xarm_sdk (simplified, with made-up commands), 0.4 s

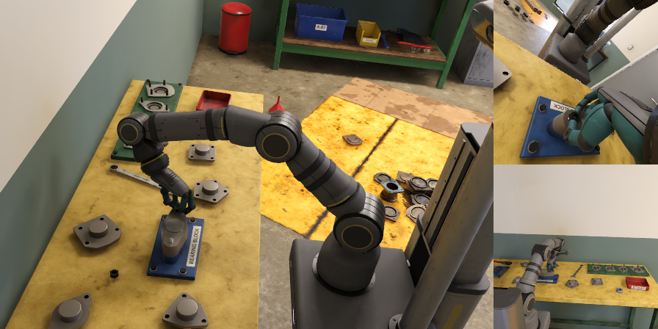R 462 -51 68, -3 2 -100, -86 50 3, 5, tips 14 27 90, 16 51 91, 5 38 53. Base. Camera 355 809 836, -4 -81 -58, -99 -3 11
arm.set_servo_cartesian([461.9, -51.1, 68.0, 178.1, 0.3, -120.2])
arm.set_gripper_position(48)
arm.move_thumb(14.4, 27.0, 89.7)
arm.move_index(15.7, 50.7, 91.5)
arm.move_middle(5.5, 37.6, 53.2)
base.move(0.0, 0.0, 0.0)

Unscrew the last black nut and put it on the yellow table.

arm.set_servo_cartesian([462.9, -51.3, 70.8, 178.1, 0.2, -143.4])
arm.set_gripper_position(90)
arm.move_thumb(14.2, 23.7, 89.2)
arm.move_index(14.8, 53.2, 91.0)
arm.move_middle(5.5, 37.1, 53.8)
base.move(0.1, -0.1, 0.0)
